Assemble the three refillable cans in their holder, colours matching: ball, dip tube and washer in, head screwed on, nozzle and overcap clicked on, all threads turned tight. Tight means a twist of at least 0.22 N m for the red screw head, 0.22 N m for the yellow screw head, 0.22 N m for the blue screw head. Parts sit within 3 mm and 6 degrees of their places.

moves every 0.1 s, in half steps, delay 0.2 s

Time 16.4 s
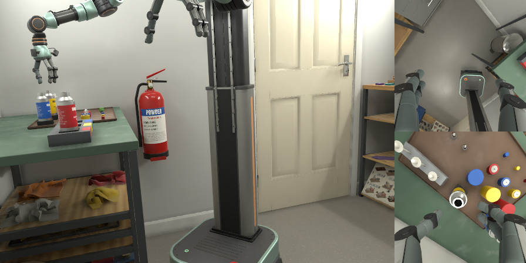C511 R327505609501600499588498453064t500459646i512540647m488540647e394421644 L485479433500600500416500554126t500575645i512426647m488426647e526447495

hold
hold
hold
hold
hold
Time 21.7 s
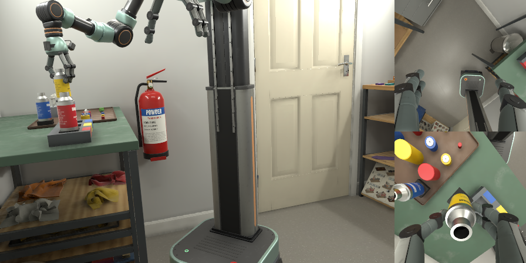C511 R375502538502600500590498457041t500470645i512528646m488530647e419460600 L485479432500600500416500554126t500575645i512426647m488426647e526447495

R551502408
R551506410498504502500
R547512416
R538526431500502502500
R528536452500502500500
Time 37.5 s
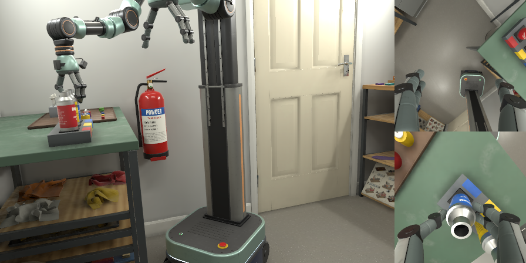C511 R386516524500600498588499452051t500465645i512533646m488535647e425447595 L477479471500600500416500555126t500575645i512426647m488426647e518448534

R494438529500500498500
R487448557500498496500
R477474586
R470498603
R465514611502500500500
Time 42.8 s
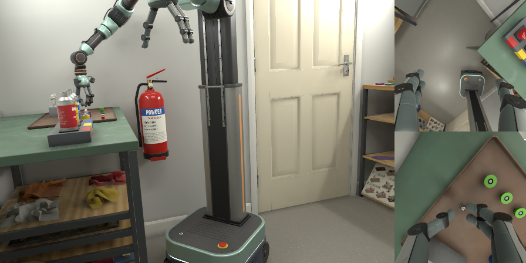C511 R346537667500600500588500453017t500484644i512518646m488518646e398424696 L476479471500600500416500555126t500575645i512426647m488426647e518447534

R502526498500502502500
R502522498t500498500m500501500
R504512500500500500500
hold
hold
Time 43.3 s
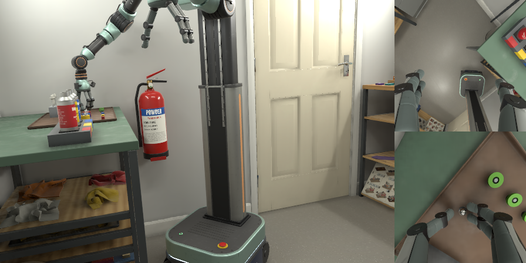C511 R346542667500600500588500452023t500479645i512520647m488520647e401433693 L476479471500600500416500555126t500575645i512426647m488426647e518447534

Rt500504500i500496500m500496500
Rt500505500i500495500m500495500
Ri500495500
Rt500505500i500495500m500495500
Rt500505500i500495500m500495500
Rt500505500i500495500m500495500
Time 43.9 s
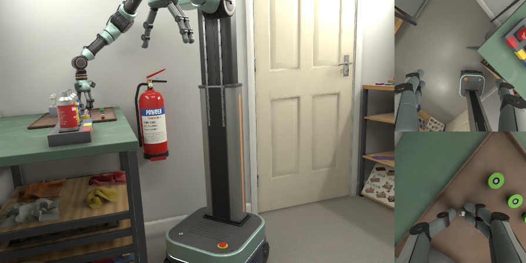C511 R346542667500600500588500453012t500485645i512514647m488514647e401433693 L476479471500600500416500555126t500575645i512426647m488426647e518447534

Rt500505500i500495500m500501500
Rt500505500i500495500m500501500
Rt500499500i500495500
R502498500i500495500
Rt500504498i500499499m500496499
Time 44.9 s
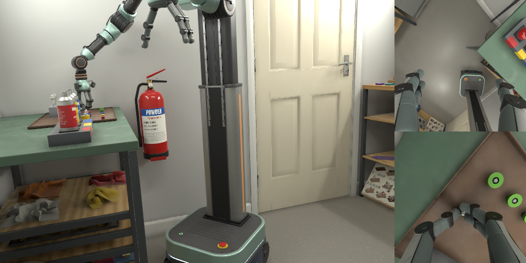C511 R346541667500600500588500452002t500491645i512507646m488514647e401430694 L476479471500600500416500555126t500575645i512426647m488426647e518447534

R510448445507510493500
R514456421507512491500
R518464404504512496500
R524470398502512498500
R528472401500512500500
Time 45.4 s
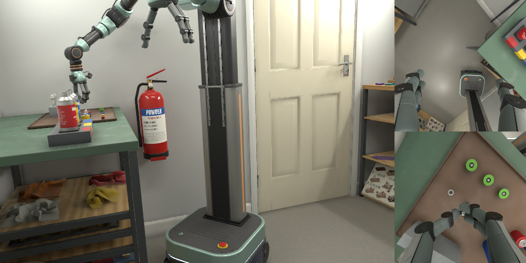C511 R349528648505600504583499444002t500491645i512506646m488514647e396427692 L476480471500600500416500555126t500575645i512426647m488426647e518447534

R532470401498514502500
R532470405498512502500
R532470403498512502500
R534470399498514504500
R532472403498516504500
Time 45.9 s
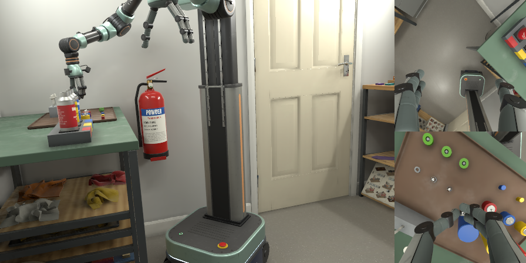C511 R356521621503600503576499435002t500491645i512506646m488514647e400441682 L476479471500600500416500555126t500575645i512426647m488426647e518447534

R532472401496516502500
R534472403498514502500
R534472401498514502500i500501500m500496498
R532472403498516502500
R532470403498516500500
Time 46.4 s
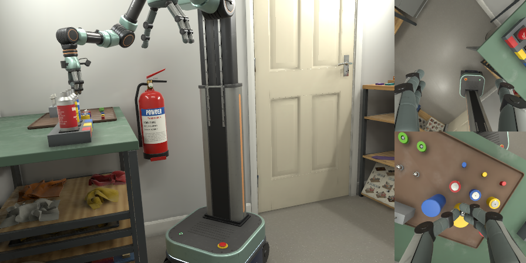C511 R364515596501600501567500425002t500491645i512507646m488514647e407456662 L476479471500600500416500555126t500575645i512426647m488426647e518447534

R534470401498516500500
R532472405500516502500
R534472403500516502500
R532472405500516500500
R534470401498516500500
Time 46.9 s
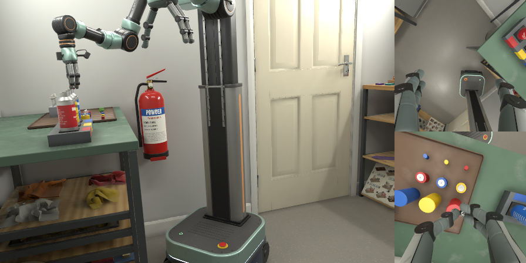C511 R372507567501600500553500415002t500491645i512507646m488514646e416462634 L476479471500600500416500555126t500575645i512426647m488426647e518447534

R532470403498514502500
R534472403500516502500
R534474405500516500500
R532476405498516500500
R530482407498516502500
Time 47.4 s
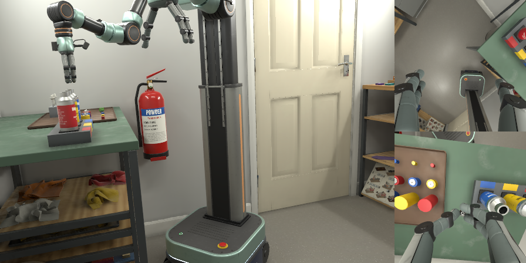C511 R381500540501600500540500408002t500491645i512507646m488514646e423456608 L477479471500600500416500555126t500575645i512426647m488426647e518447534

R528502425500516502500
R520522450500514502500
R510530475498508500500
R504528496
R500516504
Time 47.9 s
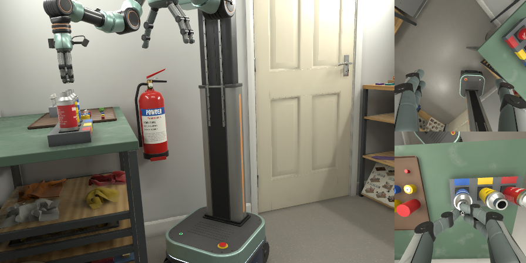C511 R386504524500600500529500404002t500491645i512507646m488514646e426447594 L477480471500600500416500555126t500575645i512426647m488426647e518448534

hold
hold
hold
hold
hold
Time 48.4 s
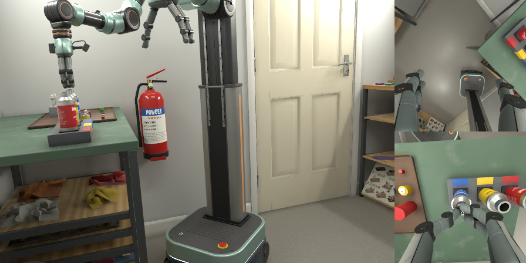C511 R386505524500600500529500404002t500491645i512507646m488514646e426447594 L477479471500600500416500555126t500575645i512426647m488426647e518448534

R498498504
hold
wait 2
R504498504
R506500505
R506500505
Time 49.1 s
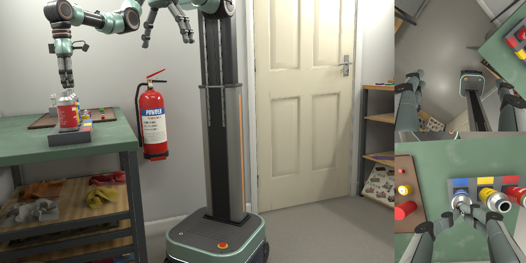C511 R385505524500600500529500404002t500491645i512507646m488514646e425447594 L477479471500600500416500555126t500575645i512426647m488426647e518448534

hold
hold
hold
Rt500502499m500498499
R502496502t500501500m500499500
R502494502t500498500i500502500m500501500
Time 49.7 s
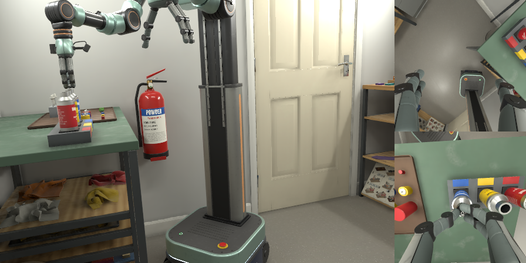C511 R386506525500600500529500404002t500491645i512507646m488514647e426448595 L477479471500600500416500555126t500575645i512426647m488426647e518448534

R500492502t500497500i500503500m500503500
R500484504t500496500i500505500m500504500
R499474508t500493500i500508500m500506500
R490464523t500493500i500507501m500502500
R478460544i500506501
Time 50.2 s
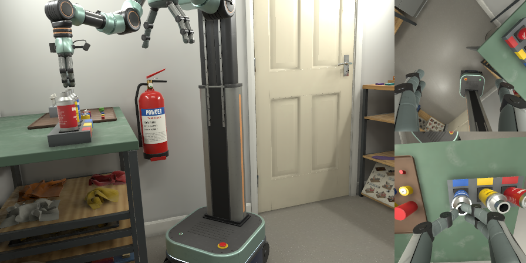C511 R386503525500600499529500404009t500487645i512511646m488517647e426448595 L477479471500600500416500555126t500575645i512426647m488426647e518448534

R461472567
R449488586500500498500
R444498595
R445502593
R445504593502498500500
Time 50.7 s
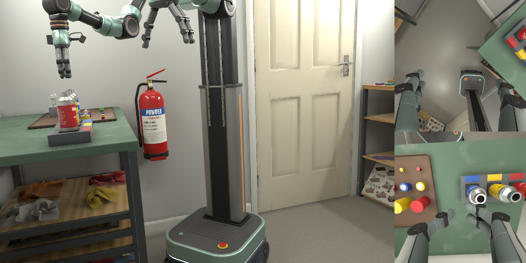C511 R375497543500600499529499404020t500481645i512517646m488518647e419455608 L477479471500600500416500555126t500575645i512426647m488426647e518448534

R447506591
R447506591
R447504591
R448504595500498500500
R449504592
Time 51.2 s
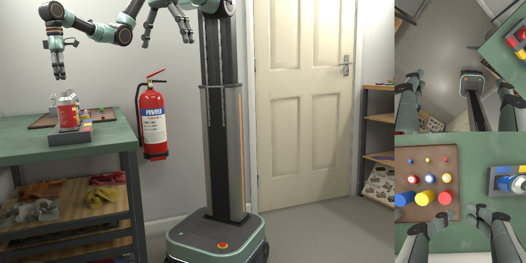C511 R362499565500600500530500405020t500481645i512517646m488518647e407456631 L477479471500600500416500555126t500575645i512426647m488426647e518447534

R446504595
R447504591
R451504590502498498500
R449504592
R451502590
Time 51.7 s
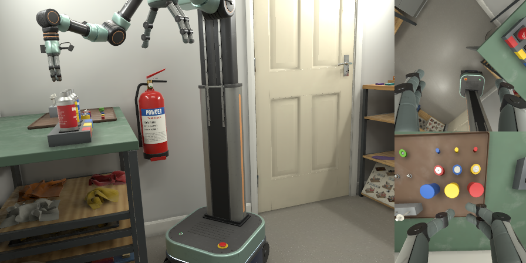C511 R346501593501600500532500405020t500481645i512517646m488518647e396449655 L476479471500600500416500555126t500575645i512426647m488426647e518447534

R451502592
R452502594
R452502594
R452502594500502498500
R453502592
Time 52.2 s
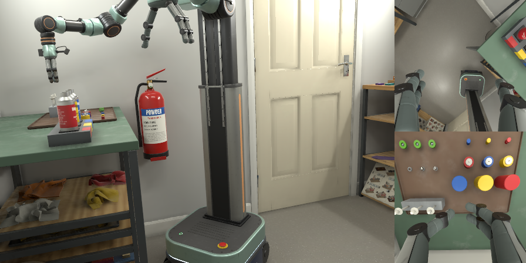C511 R333502616502600501532500405020t500481645i512517646m488518647e389435672 L476479471500600500416500555126t500575645i512426647m488426647e518447534

R454502594
R456504594500502500500
R456508596
R459512592498502500500
R466524577498502500500
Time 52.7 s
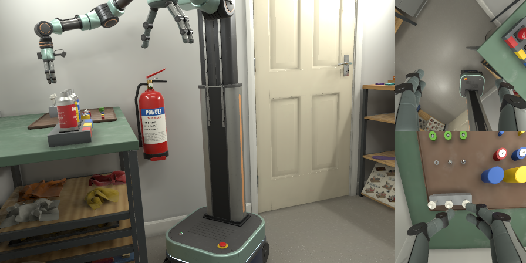C511 R319504641503600500530499405020t500481645i512517646m488518647e385425679 L476479471500600500416500555126t500575645i512426647m488426647e518447534

R477536560496502500500
R490538531498502500500
R501528508
R504514500
hold
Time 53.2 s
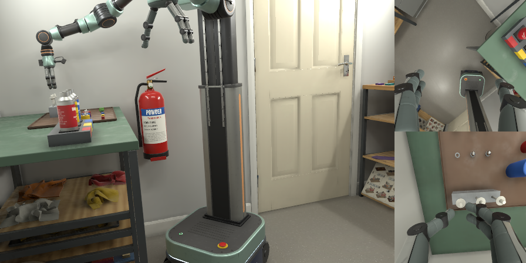C511 R312512657504600497529496404020t500481645i512517646m488518647e385429672 L476479471500600500416500555126t500575645i512426647m488426647e518447534

hold
hold
hold
hold
R506496498
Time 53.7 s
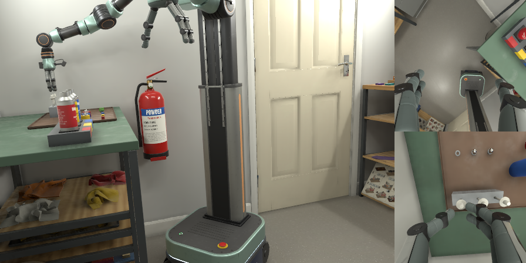C511 R312513657503600498529497404020t500481645i512518646m488518647e385429672 L476479471500600500416500555126t500575645i512426647m488426647e518447534

R508496497
hold
hold
hold
R502510500
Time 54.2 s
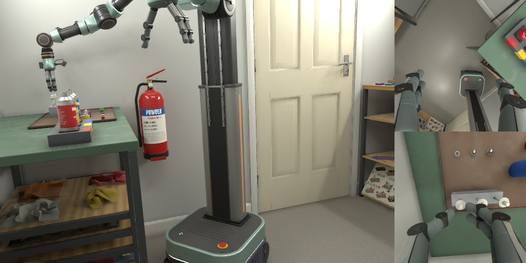C511 R313513656503600498529497404020t500481645i512518646m488518647e385429673 L476479471500600500416500555126t500575645i512426647m488426647e518447534

R502524500
R504528500
R504522500
R504512500
hold
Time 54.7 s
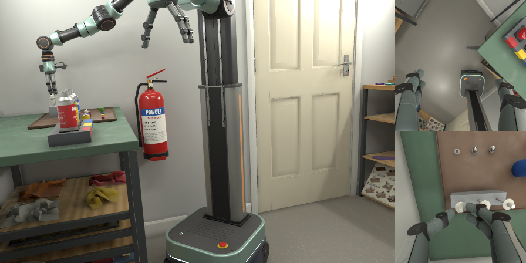C511 R312519656504600498528497404020t500481645i512517646m488518647e384432667 L476479471500600500416500555126t500575645i512426647m488426647e518447534

hold
Rt500503500i500496500m500496500
Rt500504500i500495500m500495500
Rt500504500i500495500m500495500
Rt500504500i500495500m500495500
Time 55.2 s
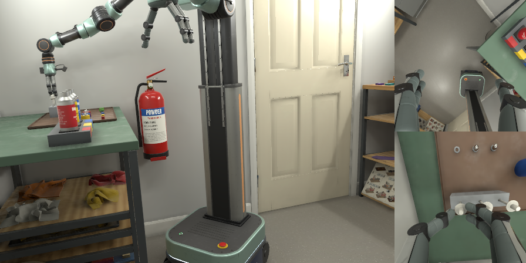C511 R312520656503600498529497404015t500483645i512515647m488516647e384432666 L476479471500600500416500555126t500575645i512426647m488426647e518447534

Rt500504500i500495500m500495500
Rt500504500i500495500m500495500
Rt500504500i500495500m500495500
Rt500499500i500495500m500494500
Rt500502499i500499499m500498499
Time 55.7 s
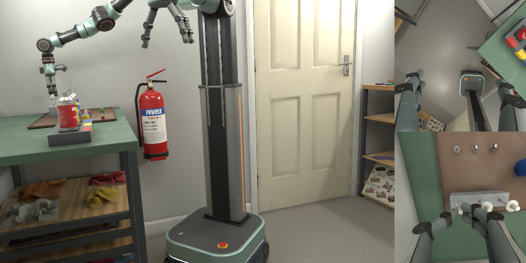C511 R312520656503600498529497404004t500488645i512509647m488510647e384432666 L476479471500600500416500555126t500575645i512426647m488426647e518447534

Rt500506497i500497498m500496497
R504494502i500498498
R504474502i500497499m500496498
R502450502500500502500
R502426504
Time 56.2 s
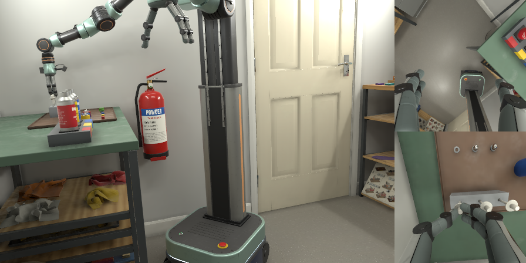C511 R312516656503600498528497404003t500489645i512508646m488509647e385431668 L476479471500600500416500555126t500575645i512426647m488426647e518447534

R508410499500500500500m500495498
R523412482506500496500
R539424459511498493500
R551446434510498495500t500504499i500495498
R555460415506498498500t500503499i500496498
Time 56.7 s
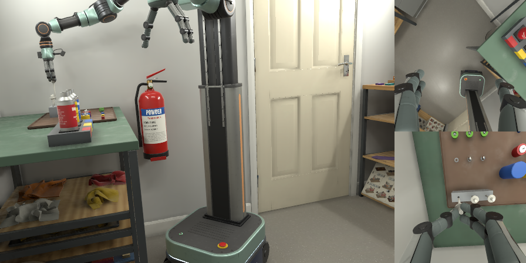C511 R316498652505600502529501404000t500490644i512508647m488505645e384418682 L476479471500600500416500555126t500575645i512426647m488426647e518447534

R553476409i500495498
R550484404496498500500i500496498
R548490404494498502500t500502500i500497499m500501501
R550490402494498504500
R548490402494500504500
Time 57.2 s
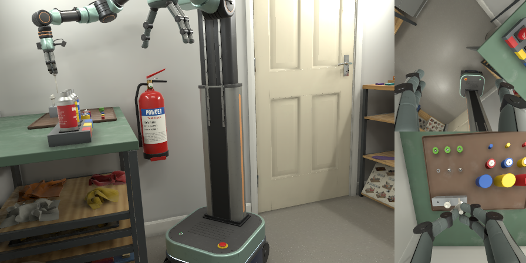C511 R329492627505600504531502405000t500489645i512508647m488505645e385423679 L476479471500600500416500555126t500575645i512426647m488426647e518447534

R548492400494500504500
R548492402494500502500
R550492402494500502500
R548490404494500502500
R550490402494500502500
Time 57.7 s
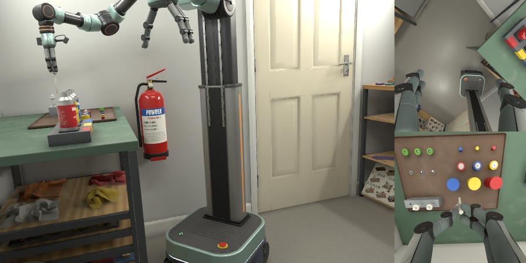C511 R342490597501600498531498405001t500489645i512509647m488506646e390440663 L476479471500600500416500555126t500575645i512426647m488426647e518447534

R550492402494502502500
R550492402494502502500
R550490404492502503500
R550488406492500503500
R551488408492500503500
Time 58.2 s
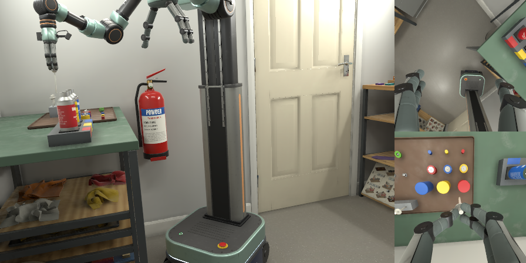C511 R354488572499600493530493405001t500489645i512509647m488506646e399452638 L476479471500600500416500555126t500575645i512426647m488426647e518447534

R551486408492502503500
R552482405494502502500
R553480409496500500500
R559476409
R561472413
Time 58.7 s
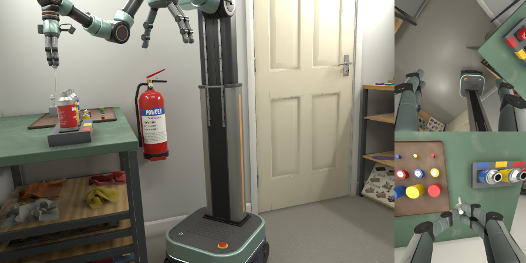C511 R367484546498599487529489405001t500489645i512509647m488506646e411454615 L476479471500600500416500555126t500575645i512426647m488426647e518447534

R562468421504502498500
R562470429510500495500
R552488448513500493500
R539506467513500493500
R519514486508500497500
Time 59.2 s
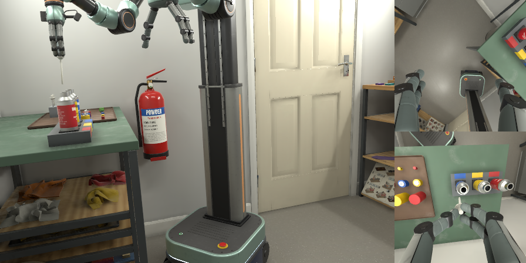C511 R383478525501600494529494404001t500489645i512509647m488506646e422445594 L477479471500600500416500555126t500575645i512426647m488426647e518448534

R504514500
R500508504500500498500
hold
hold
hold
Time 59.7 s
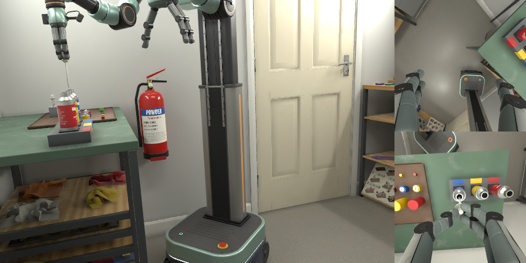C511 R385482523504600498528497404001t500489645i512509647m488506646e423443591 L477479471500600500416500555126t500575645i512426647m488426647e518448534

hold
hold
R498500504
R498500506
hold
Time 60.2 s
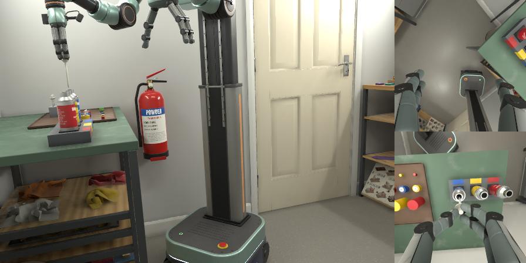C511 R385482523504600498528497404001t500489645i512509647m488506646e422443591 L477480471500600500416500555126t500575645i512426647m488426647e518448534

hold
hold
R500502504
R500508504498500498500
R500526504
R500544504
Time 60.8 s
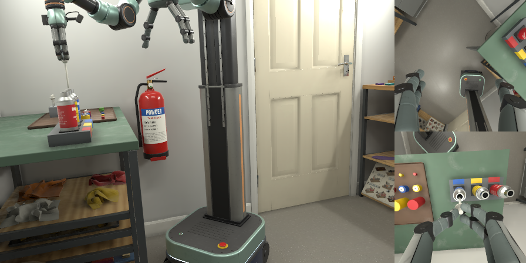C511 R385483524504600497528496404001t500489645i512509647m488506646e422444592 L477479471500600500416500555126t500575645i512426647m488426647e518448534

R502564504
R502572502
R502568502
R502558502
R502540502
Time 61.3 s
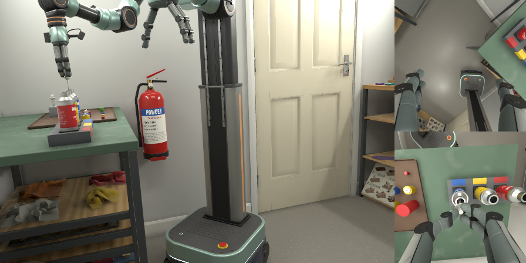C511 R384500524505600497528496404001t500489645i512509647m488506646e423446594 L477479471500600500416500555126t500575645i512426647m488426647e518448534

R500522504
R500508504
R502502504
hold
hold
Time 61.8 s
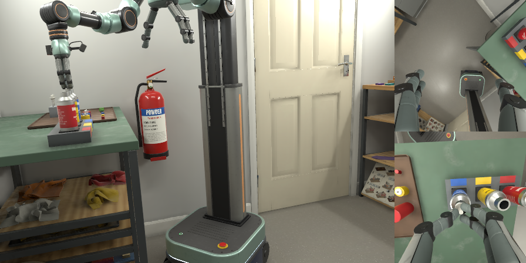C511 R384506524505600497528496404001t500490645i512509647m488506646e423446595 L477479471500600500416500555126t500575645i512426647m488426647e518448534

hold
hold
hold
hold
hold
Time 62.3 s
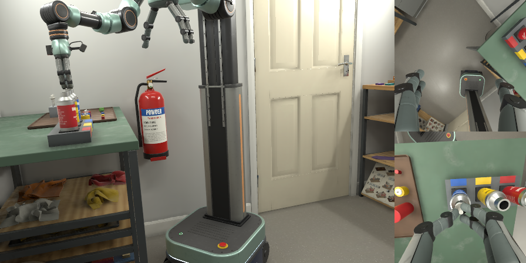C511 R384506524505600497528496404001t500490645i512509647m488506646e423446595 L477479471500600500416500555126t500575645i512426647m488426647e518448534

hold
hold
hold
hold
hold
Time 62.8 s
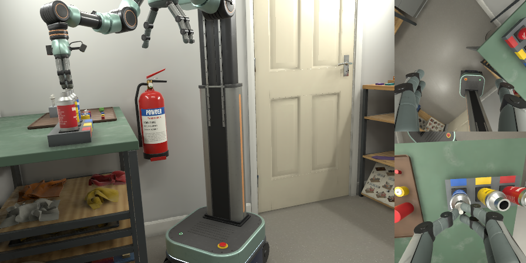C511 R384506524505600497528496404001t500490645i512509647m488506646e423446595 L477479471500600500416500555126t500575645i512426647m488426647e518448534

R500496502t500501500i500499500
Rt500499500i500501500m500501500
R500492502t500498500i500502500m500503500
R502474504t500496500i500503500m500504500
R502458504t500495500i500504500m500505500
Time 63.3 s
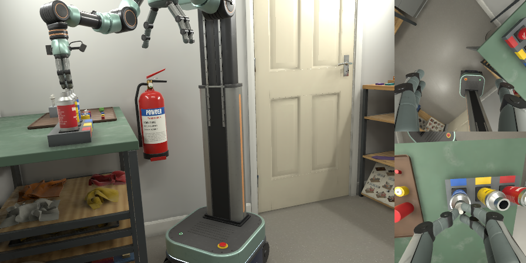C511 R384506524505600497528496404003t500488646i512510647m488507646e423446594 L477479471500600500416500555126t500575645i512426647m488426647e518448534

R502458502t500494500i500508500m500509501
R502464502t500495500m500508501
R502478502
R500492502m500503500
hold
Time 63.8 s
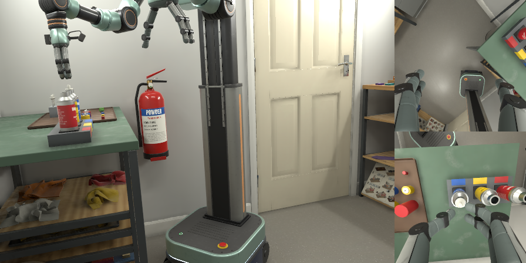C511 R385497524504600497528496404019t500481646i512518647m488516647e423446594 L477479471500600500416500555126t500575645i512426647m488426647e518448534

hold
B501501499
B506508493
B515519483
B523530475
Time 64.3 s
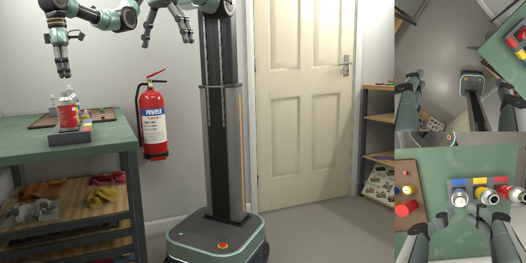C511 R384497524505600497528495404020t500481646i512519647m488518647e423446593 L476479471500600500417500555126t500575645i512426647m488426647e518448533

B526533472
B522529476
B514517486
hold
hold
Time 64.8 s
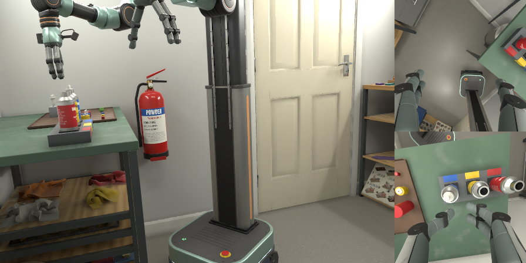C511 R382497514504600498519497402020t500481646i512519647m488518647e426446583 L469481453500600501422499562126t500575645i512426647m488426647e515447515

hold
hold
R505500490
hold
hold
